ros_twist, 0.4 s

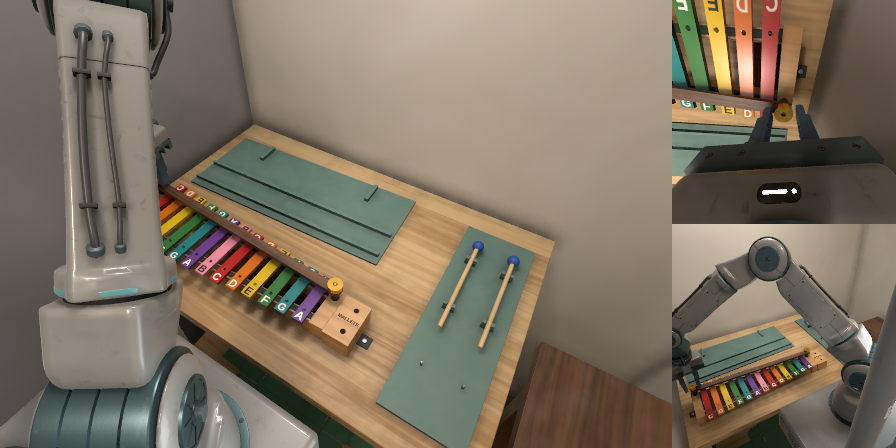R 394 440 910, 0 -1 -100, -19 98 -1, 33. Camera 67 -213 1436, 58 36 -73, 53 -85 1

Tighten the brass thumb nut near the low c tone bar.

twist: {linear: {x: -0.001, y: 0.002, z: 0.000}, angular: {x: 0.00, y: 0.00, z: -0.08}}
gripper: {position: 0.017}
